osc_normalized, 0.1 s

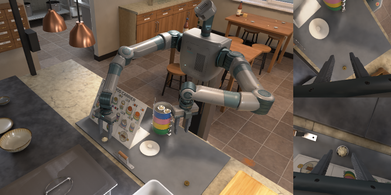R 809 -144 73, 12 2 -99, 17 -99 0, 61. L 603 261 250, 0 0 -100, -87 50 0, 49. Base. Camera 1393 709 1102, -60 -54 -59, -69 72 4

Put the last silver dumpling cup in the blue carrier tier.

[0.008, 0.000, -0.048, 0.000, 0.000, 0.000, 0.04, 0.000, 0.000, 0.000, 0.000, 0.000, 0.000, 0.23, 0.000, 0.000, 0.000]
